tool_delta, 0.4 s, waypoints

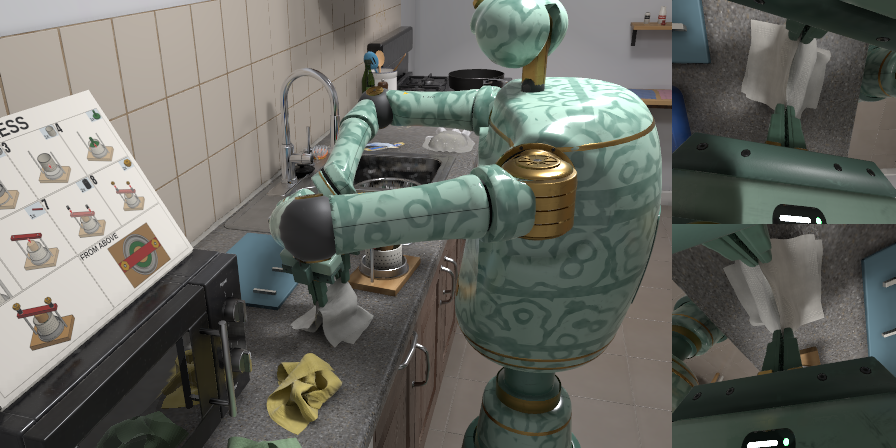R -10 633 1211, 5 100 7, -86 0 51, 3. L -55 639 1127, 12 97 22, 87 1 -50, 2. Base. Camera 726, -1 39 92, 100 4 0

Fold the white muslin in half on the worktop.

R500491465501501500497 L505508475500506500498 B500500500
